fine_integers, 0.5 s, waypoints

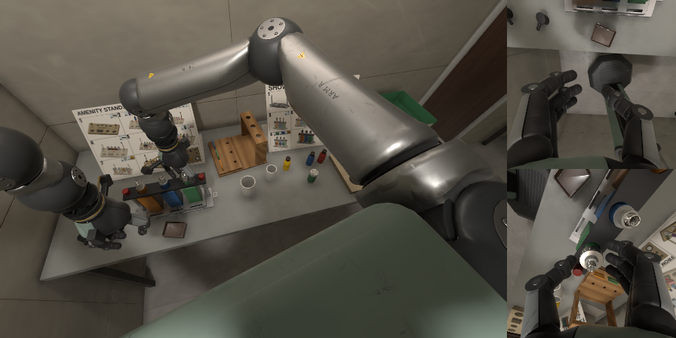R 552 20 182, 0 0 -100, 89 45 0, 44, tips 0 -32 145, 23 29 146, 0 30 147, -23 29 146. L 387 176 251, 1 0 -100, -22 -98 0, 30, tips 0 25 145, 23 -30 147, 0 -22 147, -23 -30 146. Base. Head -26 55. Camera 121 -30 744, 51 -25 -82, -43 -90 0
55194,2006,18154,-16414,-26771,62,4375,0,-3189,14477,2303,2919,14649,0,2957,14673,-2303,2943,14642,38740,17560,25085,-31183,3463,-99,2965,0,2492,14472,2303,-3026,14659,0,-2243,14696,-2303,-3023,14625,0,0,0,-4460,9594

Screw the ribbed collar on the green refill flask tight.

55285,1857,18215,-73,-31361,135,4301,0,-3155,14472,2303,2935,14624,0,2943,14680,-2303,2978,14649,38751,17549,25098,-31187,3463,-101,2986,0,2484,14480,2303,-3032,14654,0,-2300,14740,-2303,-3029,14619,7,-5,-4,-4454,9594
